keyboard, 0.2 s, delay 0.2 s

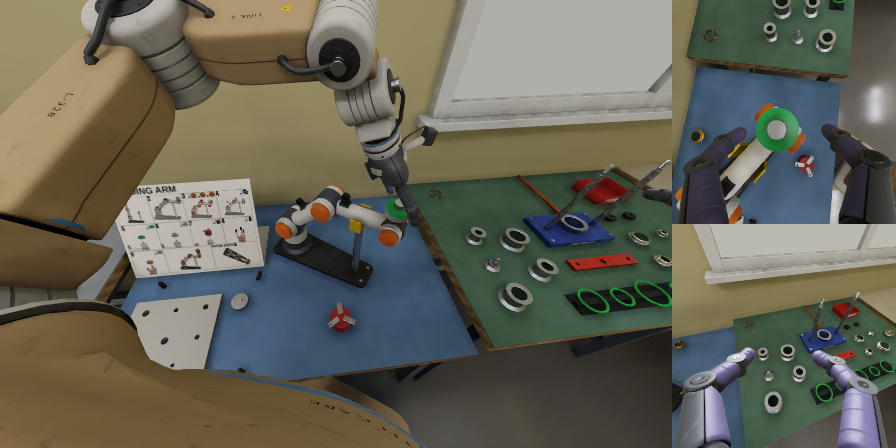R 519 216 248, 21 51 83, 97 0 -25, 66, tips 0 -42 146, 0 41 147. L 134 314 351, 40 91 11, 28 0 -96, 88, tips 0 52 146, 0 -52 147. Base. Head 24 47. Camera 663, 0 73 68, 100 0 0

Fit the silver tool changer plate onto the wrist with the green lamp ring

L> a4 r14 w4 q2 j1 x1
